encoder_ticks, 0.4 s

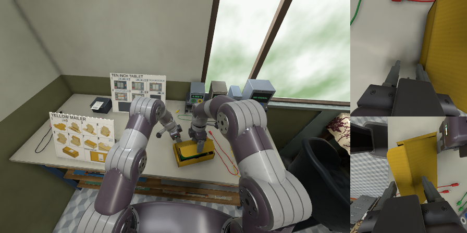R joints -18 23 33 79 0 52 -90, 444 -66 157, -12 -4 -99, 94 31 -12, 69. L joints -10 62 -4 90 40 27 -96, 547 34 51, 12 -32 -94, -95 -32 -1, 44. Torso joints 680. Base. Camera 23 8 797, 69 7 -72, 10 -100 0
1845,2311,2427,2947,2047,2635,1019,69,1932,2755,2001,3070,2504,2359,952,44,680,0,0,2048

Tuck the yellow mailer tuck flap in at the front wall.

1846,2312,2430,2940,2045,2641,1005,69,1931,2743,1998,3078,2496,2366,961,44,671,0,0,2048
